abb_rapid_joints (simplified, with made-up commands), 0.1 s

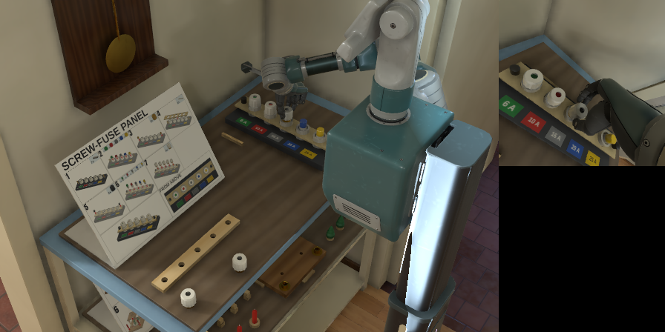R joints 64 56 -84 91 43 -95 124, 536 -376 104, 0 0 -100, 10 -99 0, 34, tips 13 21 124, 24 70 125, 7 70 125, -10 42 56, -22 42 51. Torso joints 760. Base. Camera -354 931 1309, 46 -58 -67, -79 -62 0
MoveAbsJ [63.8,55.9,-83.8,90.9,43.1,-94.7,123.5], v10, fine, tool0;
g_MoveTo 34.1;
Set_thumb [12.7,21.1,124.4];
Set_index [23.7,70.1,125.1];
Set_middle [6.6,70.3,124.8];
Set_ring [-9.9,42.4,56.2];
Set_little [-21.7,41.9,50.5];
Set_torso [759.9];
Set_base [0.0,0.0,0.0];

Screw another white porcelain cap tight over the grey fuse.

MoveAbsJ [65.1,64.7,-88.4,100.1,37.0,-76.9,103.7], v400, fine, tool0;
g_MoveTo 41.1;
Set_thumb [14.1,18.3,124.4];
Set_index [23.7,73.9,125.1];
Set_middle [6.6,74.2,124.8];
Set_ring [-9.9,40.3,60.9];
Set_little [-21.7,40.3,55.1];
Set_torso [757.9];
